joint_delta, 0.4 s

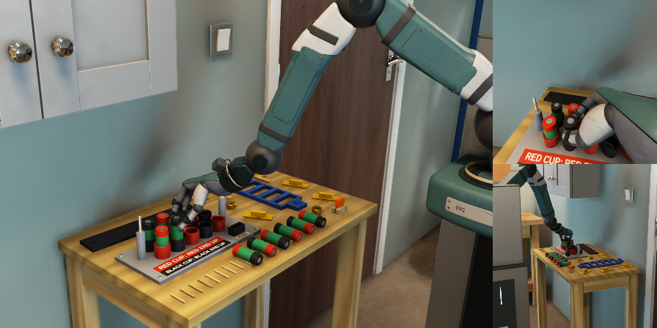R joints 63 47 110 -28 52, 375 -534 74, 60 -12 -79, -21 -98 0, 10, tips 15 29 124, 15 64 125, 7 44 63. Torso joints 657. Base. Camera 1113 300 628, -70 -61 -35, -66 75 2

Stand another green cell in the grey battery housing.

R500514496489500490t501515496i502486496m500500500 B500500500
